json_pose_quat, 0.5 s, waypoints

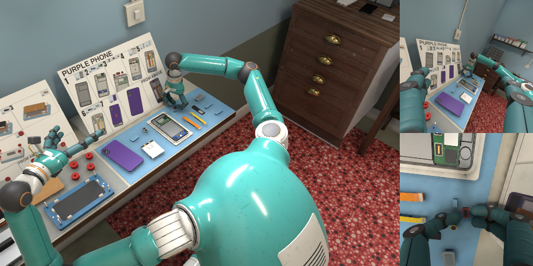R 585 -225 7, 0 -1 -100, 99 16 0, 15, tips 0 -17 129, 12 15 130, -12 15 130. L 448 269 290, 42 -91 -7, -85 -42 31, 126, tips 0 75 145, 12 -74 147, -12 -74 147. Base. Camera -226 504 967, 47 -52 -72, -71 -70 4
{"right": {"position": [0.585, -0.225, 0.007], "rotation": [0.004, 0.647, 0.762, -0.005], "gripper": 0.015, "thumb": [0.000, -0.017, 0.129], "index": [0.012, 0.015, 0.130], "middle": [-0.012, 0.015, 0.130]}, "left": {"position": [0.448, 0.269, 0.290], "rotation": [0.454, 0.670, -0.292, 0.510], "gripper": 0.126, "thumb": [0.000, 0.075, 0.145], "index": [0.012, -0.074, 0.147], "middle": [-0.012, -0.074, 0.147]}, "base": [0.000, 0.000, 0.000]}

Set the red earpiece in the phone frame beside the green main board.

{"right": {"position": [0.585, -0.225, 0.001], "rotation": [0.001, 0.645, 0.764, -0.009], "gripper": 0.014, "thumb": [0.000, -0.014, 0.129], "index": [0.012, 0.013, 0.130], "middle": [-0.012, 0.013, 0.130]}, "left": {"position": [0.448, 0.268, 0.290], "rotation": [0.452, 0.671, -0.292, 0.511]}, "base": [0.001, 0.000, 0.000]}
